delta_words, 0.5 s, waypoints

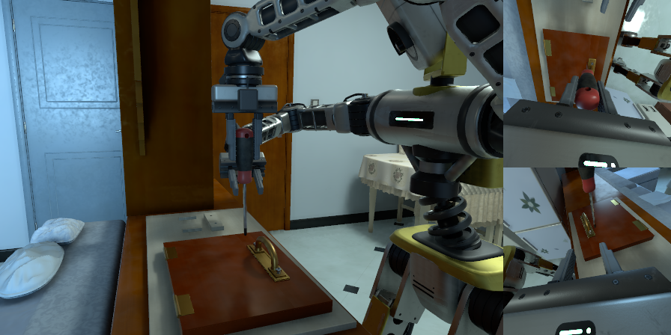R -8 184 762, 16 41 -90, -98 0 -17, 45. L -13 85 626, 0 100 0, 98 0 20, 33. Base. Camera 298, 0 17 98, 100 0 0

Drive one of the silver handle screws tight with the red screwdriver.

R right 0 L right 20 down 9 near 3 close 33 B500500500
